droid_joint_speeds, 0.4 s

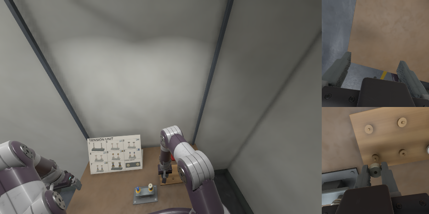R joints -10 48 36 91 -1 5 18, 392 -132 82, 0 0 -100, -13 -99 0, 25. L joints 37 46 -3 111 0 26 -37, 380 429 237, 0 0 -100, 0 -100 0, 94. Torso joints 884. Base. Camera 29 -18 959, 81 -19 -56, -23 -97 0

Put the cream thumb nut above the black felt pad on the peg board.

[0.00, 0.21, 0.00, -0.16, -0.01, -0.04, 0.01, 0.83, 0.00, 0.00, 0.00, 0.00, 0.00, 0.00, 0.00, 0.00, 0.000, 0.000, 0.000, 0.000]
